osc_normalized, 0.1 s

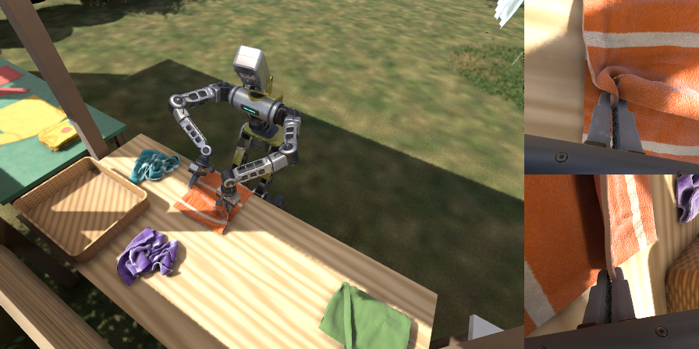R 556 -68 835, 74 0 -67, 67 0 74, 3. L 569 183 853, 9 0 -100, -9 -100 -1, 5. Base. Camera 1120 651 1936, -58 -31 -75, -53 85 6

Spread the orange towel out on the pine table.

[0.013, 0.001, 0.018, 0.000, 0.000, 0.000, 0.93, 0.055, -0.008, 0.050, -0.004, -0.006, 0.000, 0.91, 0.000, 0.000, 0.000]
